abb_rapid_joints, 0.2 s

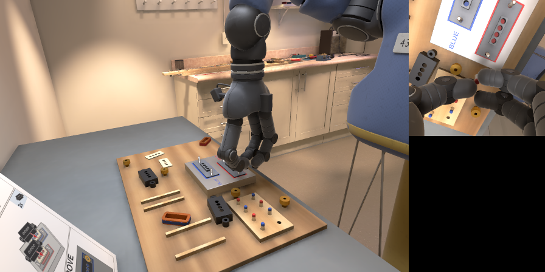R joints 122 28 -118 136 -62 10 -10, 520 -83 69, 1 1 -100, -91 -41 -1, 0, tips 0 -12 158, 15 10 160, -15 8 159. Torso joints 608. Camera 749 333 319, -30 -88 -36, -94 34 -6
MoveAbsJ [121.7,27.9,-118.1,136.2,-61.8,10.2,-9.8], vmax, fine, tool0;
g_MoveTo 0.0;
Set_thumb [0.0,-11.6,158.5];
Set_index [15.2,10.0,160.2];
Set_middle [-15.2,7.5,159.3];
Set_torso [607.9];

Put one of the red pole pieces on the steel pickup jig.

MoveAbsJ [122.4,31.9,-120.3,137.5,-62.6,9.5,-13.2], vmax, fine, tool0;
Set_thumb [0.0,-9.3,157.7];
Set_index [15.2,7.7,159.3];
Set_middle [-15.2,8.0,159.4];
